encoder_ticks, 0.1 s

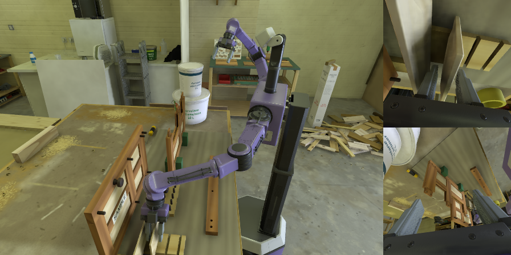R joints 143 51 91 96 99 118 123, 378 -137 512, 17 46 -87, -97 21 -9, 94. L joints 94 91 78 56 45 91 -132, 327 830 85, -12 38 -92, -96 -28 1, 35. Torso joints 784. Base. Camera 4 1259 866, 33 -80 -51, -93 -38 0
3678,2623,3084,3143,3174,3388,3451,94,3116,3079,2933,2683,2559,3088,547,35,784,0,0,2048

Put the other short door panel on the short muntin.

3678,2623,3084,3143,3174,3388,3450,94,3114,3080,2931,2685,2563,3084,551,35,784,0,0,2048
